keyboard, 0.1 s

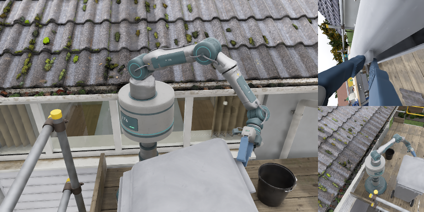R 350 758 768, -43 49 -76, 48 83 27, 16. Camera 1775, 0 52 85, 100 1 0

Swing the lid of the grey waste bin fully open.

> a11 r24 s2 e1 l2 x16
